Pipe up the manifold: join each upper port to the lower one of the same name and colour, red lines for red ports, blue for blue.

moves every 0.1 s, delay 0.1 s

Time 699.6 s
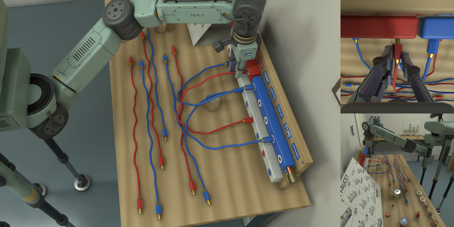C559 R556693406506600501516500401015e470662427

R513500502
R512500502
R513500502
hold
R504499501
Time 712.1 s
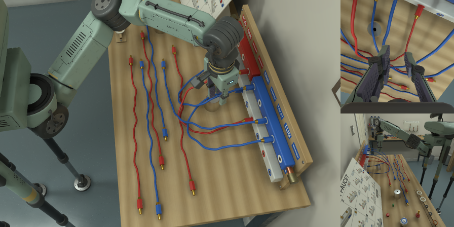C559 R537688382510599506553500415026e463653428

R467509554501474499500e454499528
R468509554502473499500e455499523
R467510555502472500500e454499519
R467511553502473500500e457502516
R468516551503474500500e464516519
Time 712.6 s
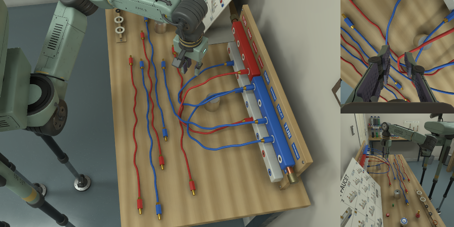C559 R519694411508599513588499452026e438653442

R468523549503475501500e467520518
R470532544503477501500
R471540538503478502500
R477539528502482502500
R484533519501487502500
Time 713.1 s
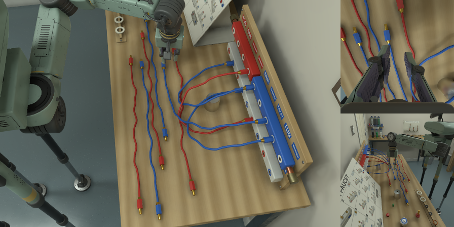C559 R502710434499598520600502494026e419661450

R490523511501492502500e493504502
R494514506501496501500
R497507503
R499503501
R500501500
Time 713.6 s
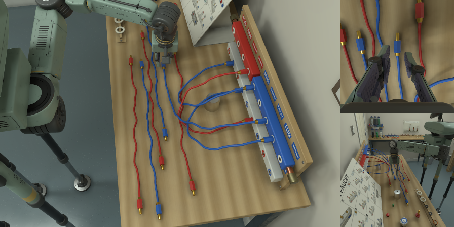C559 R498719439496598521600504505026e414665452

hold
hold
R500507499
R500515499
R500518500
R500517500
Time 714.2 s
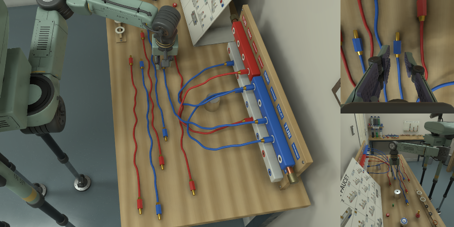C559 R498724439495598521600504504026e414667453

R499514500
R499509500
hold
R500501500
hold
hold
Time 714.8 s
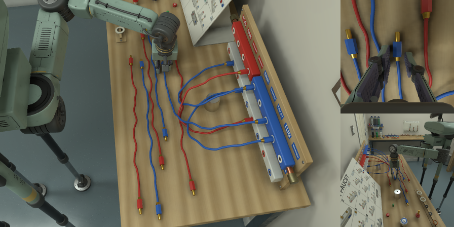C559 R498729439495598521600504504026e414670454

R500501500499500500474
hold
R501501500500500500500
hold
hold
hold
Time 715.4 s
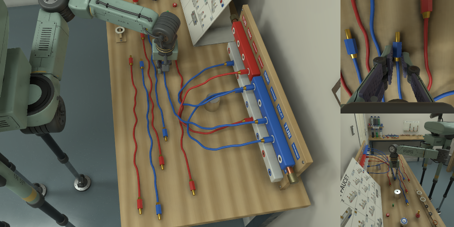C559 R498729439495598520600504504014e415670454

hold
hold
R502494498
R505483496e505488496
R511468491500506499500
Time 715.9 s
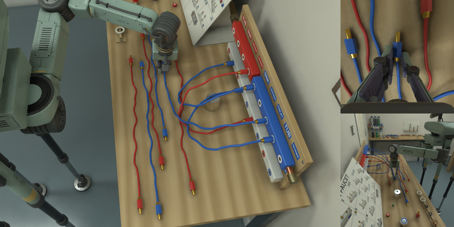C559 R498728438495598520600504504014e415670454

R518455486500515498500
R524449479500522498500
R528450471500526499500e525482490
R531457463500529499500e531484488
R534465455500532499500e535489487
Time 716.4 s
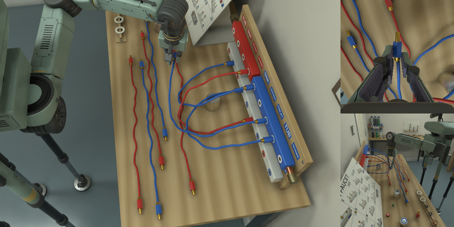C559 R509704429504598520597502474014e424661450

R534474449499533499500e539494486
R534482446499533499500e541497485
R533487446500532499500e542499483
R533488445500532499500e543500479
R535492444502531500500e546499473
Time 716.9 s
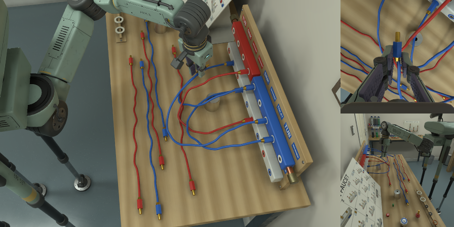C559 R527691401515598514564501423014e446657441

R537497447505529502500e548497465
R536509460511524503500e543496463
R532523479519518504500e536497464
R527538501523511504500e528502472
R521551518523505503500e521509482
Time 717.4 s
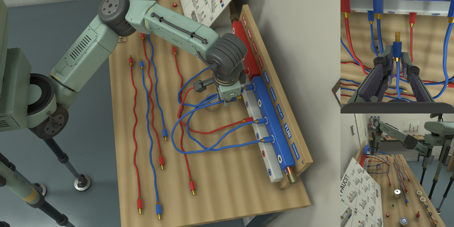C559 R546693378517596522519519404014e470655423

R515552524518501502500e515514492
R509543522511499501500e508514500
R504530517505499500500
R502519512502500500500
R501509506
